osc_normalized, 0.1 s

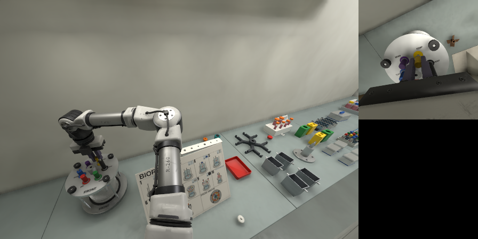R 739 213 222, 2 0 -100, -12 -99 0, 16. Base. Camera 254 -30 699, 78 -28 -56, -34 -94 0

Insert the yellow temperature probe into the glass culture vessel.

[0.001, -0.001, -0.028, 0.003, 0.004, 0.006, 1.00, 0.000, 0.000, 0.000]
